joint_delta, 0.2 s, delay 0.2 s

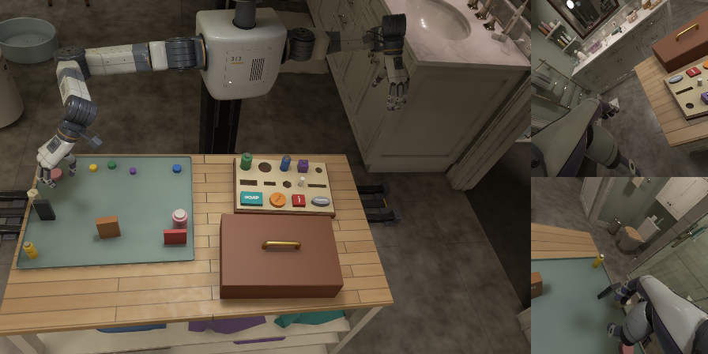R joints 125 102 -111 107 -128 91 -114, 396 -639 134, 0 0 -100, 42 -91 0, 41, tips 15 19 124, 23 75 126, 7 75 126, -10 40 66, -21 39 59. L joints 93 88 -50 122 93 -96 33, 400 391 299, 0 0 -100, -100 0 0, 96, tips 15 12 123, 21 -106 124, 4 -106 125, -13 -107 122, -28 -104 102. Torso joints 624. Base. Camera 1244 -475 1153, -55 32 -77, 33 93 15

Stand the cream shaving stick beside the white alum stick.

R455487491370478444530499t500500500i500500500m500500500r500500500l500500500 L502498501498500496500500 T498
